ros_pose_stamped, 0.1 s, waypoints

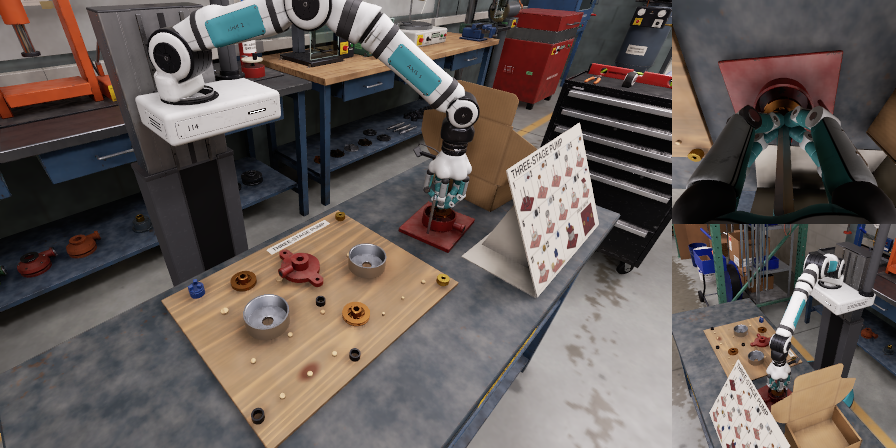R 623 404 86, 0 1 -100, 76 65 1, 8, tips 0 -12 145, 12 -5 145, 7 9 145, -7 10 145, -13 -4 146. Base. Camera 1029 -378 609, -59 56 -59, 68 73 1
pose: {position: {x: 0.6229, y: 0.4043, z: 0.0855}, orientation: {x: 0.420, y: 0.907, z: 0.004, w: 0.000}}
gripper: {position: 0.0080}
thumb: {thumb_x: 0.0000, thumb_y: -0.0122, thumb_z: 0.1447}
index: {index_x: 0.0124, index_y: -0.0047, index_z: 0.1448}
middle: {middle_x: 0.0073, middle_y: 0.0094, middle_z: 0.1454}
ring: {ring_x: -0.0072, ring_y: 0.0096, ring_z: 0.1453}
little: {little_x: -0.0126, little_y: -0.0038, little_z: 0.1455}
base: {forward: 0.0000, left: 0.0000, turn_left: 0.000}

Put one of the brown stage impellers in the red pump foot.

pose: {position: {x: 0.6228, y: 0.4021, z: 0.0832}, orientation: {x: 0.450, y: 0.893, z: 0.001, w: -0.001}}
gripper: {position: 0.0000}
thumb: {thumb_x: 0.0000, thumb_y: -0.0024, thumb_z: 0.1389}
index: {index_x: -0.0012, index_y: 0.0000, index_z: 0.1353}
middle: {middle_x: -0.0020, middle_y: -0.0038, middle_z: 0.1352}
ring: {ring_x: 0.0019, ring_y: -0.0023, ring_z: 0.1359}
little: {little_x: 0.0026, little_y: 0.0008, little_z: 0.1361}
base: {forward: 0.0005, left: -0.0004, turn_left: 0.000}
